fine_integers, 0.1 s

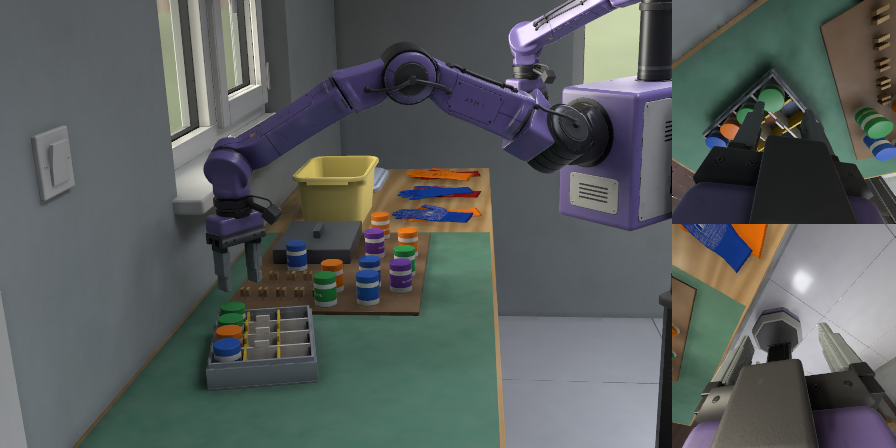R 513 -151 241, 0 0 -100, 0 -100 0, 94. L 351 739 108, 0 1 -100, 16 -99 0, 54. Base. Camera -914 1364 604, 80 -53 -28, -56 -83 -5
51261,-15065,24100,31402,-7,-7,9400,35141,73906,10786,-31266,-2512,-74,5427,0,0,0

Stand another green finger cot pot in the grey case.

51273,-15146,24087,31416,-7,5,9400,35764,66793,12462,-31288,-2554,-3,5427,-9,-3,2
